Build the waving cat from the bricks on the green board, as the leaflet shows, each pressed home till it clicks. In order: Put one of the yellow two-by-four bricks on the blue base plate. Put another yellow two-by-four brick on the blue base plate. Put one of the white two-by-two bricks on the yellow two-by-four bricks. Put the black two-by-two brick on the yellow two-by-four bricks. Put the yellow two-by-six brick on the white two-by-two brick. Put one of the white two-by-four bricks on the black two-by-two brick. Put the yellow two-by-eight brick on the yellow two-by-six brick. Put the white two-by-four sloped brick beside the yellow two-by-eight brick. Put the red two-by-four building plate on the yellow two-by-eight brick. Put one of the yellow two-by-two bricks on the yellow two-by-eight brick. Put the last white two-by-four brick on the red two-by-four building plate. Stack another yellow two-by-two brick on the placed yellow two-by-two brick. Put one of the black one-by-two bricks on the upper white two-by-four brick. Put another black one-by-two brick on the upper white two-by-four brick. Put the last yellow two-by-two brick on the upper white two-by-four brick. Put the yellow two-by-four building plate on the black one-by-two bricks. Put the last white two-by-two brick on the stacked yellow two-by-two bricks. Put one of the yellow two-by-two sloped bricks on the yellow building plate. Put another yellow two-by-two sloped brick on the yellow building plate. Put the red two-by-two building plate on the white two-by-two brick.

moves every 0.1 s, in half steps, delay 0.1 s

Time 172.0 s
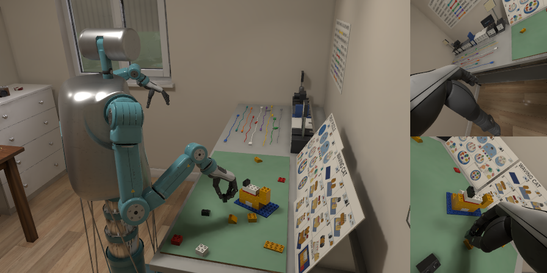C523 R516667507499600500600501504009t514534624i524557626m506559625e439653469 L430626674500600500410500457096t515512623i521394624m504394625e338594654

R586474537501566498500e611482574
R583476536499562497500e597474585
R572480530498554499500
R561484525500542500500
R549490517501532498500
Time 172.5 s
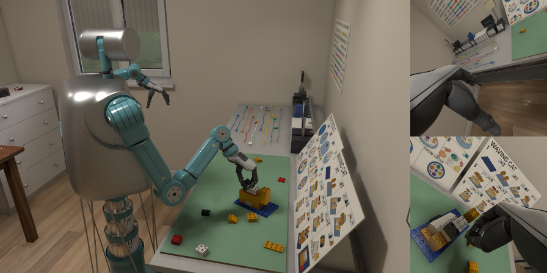C523 R537661516499600499586500449009t514534624i524557626m506559625e466649489 L430626674500600500410500457096t515512623i521394624m504394625e338594654

R537498511501524498500
R523510507501516498500
R513518504500508500500
R506516501500504500500
hold
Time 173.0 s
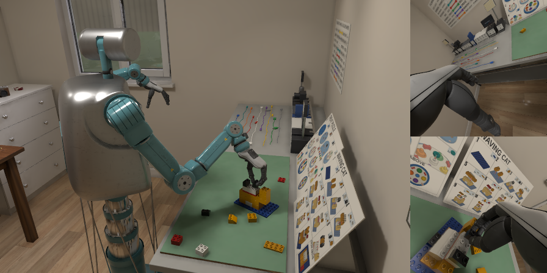C523 R546662519499600500574500433009t514534624i524557626m506559625e472644498 L430626674500600500410500457096t515512623i521394624m504394625e338594654

hold
hold
R500498500502506496500
R498494499503512495500
R498498499503512495500
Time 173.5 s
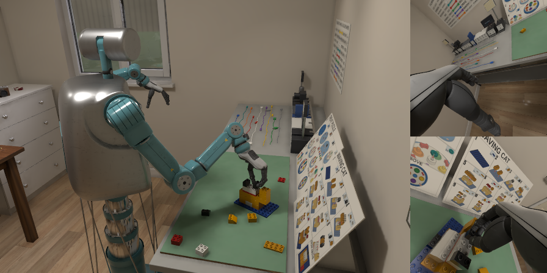C523 R546662519501600501572499431009t514534624i524557626m506559625e472644499 L430626674500600500410500457096t515512623i521394624m504394625e338594654

R500502500502508496500
R500504500501504498500
R500504500
R500506500
R500506500
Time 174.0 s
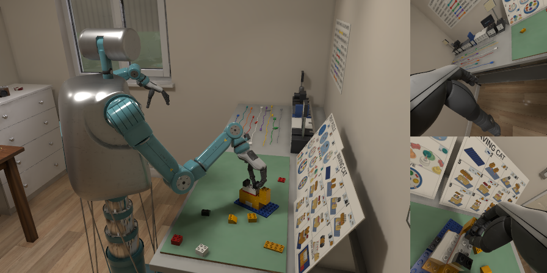C523 R546663519504600502568499427009t514534624i524557626m506559625e471645500 L430626674500600500410500457096t515512623i521394624m504394625e338594654

R500506500
R500508500
R498510499
R498512499
R500514500
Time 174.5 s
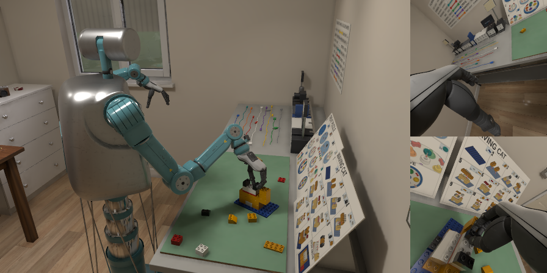C523 R546664519504600502568499427009t514534624i524557626m506559625e471645499 L430626674500600500410500457096t515512623i521394624m504394625e338594654

R500512500
hold
hold
R500508500
R500506500
R500504500
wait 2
R500502500t501513496i499492497m500494498
R500500500t501500500i500499500m500499500
R499500502t500499500i500501500m500501500
R496500503t500499500i499502500m500502500
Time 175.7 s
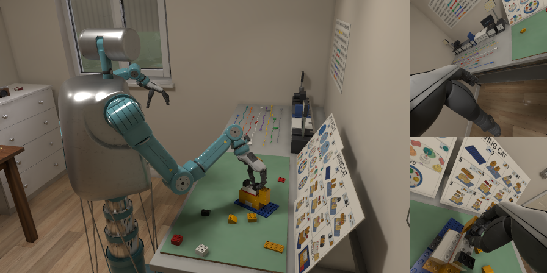C523 R546664519504600502568499427011t515533624i524558626m506560625e470645499 L430626674500600500410500457096t515512623i521394624m504394625e338594654

Rt500499500i499502500m500502500
R499498502t500497500i500502500m500502500
R503486499t500496500i500507499m500505499
R505474498i500507499m500505499
R510472494500498500500i500504499m500503500
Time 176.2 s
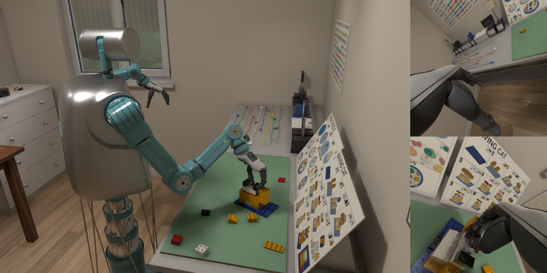C523 R546663519503600502568499427019t514529624i524562626m506564625e471645500 L430626674500600500410500457096t515512623i521394624m504394625e338594654

R515476492500496500500m500500501
R521482488500492500500i500499500
R525490485500490500500t501496500i500503500m500503500
R535496479500488500500t501491500i500509500m500509499
R542498474500484500500t500489500i500510500m500511500
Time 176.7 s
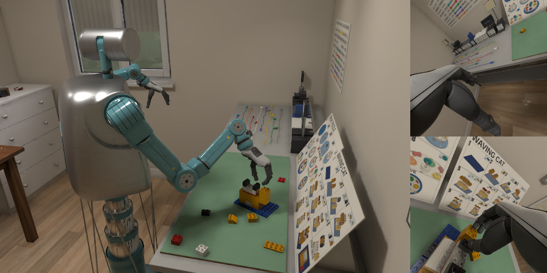C523 R550658517503600502572499431024t515527624i524567625m506567626e475643499 L430626674500600500410500457096t515512623i521394624m504394625e338594654

R552502465497476501500t500492500e526488461
R556506458497470501500
R548512452498462499500m500501500
R534514452500458500500i500501500
R519512460500464500500
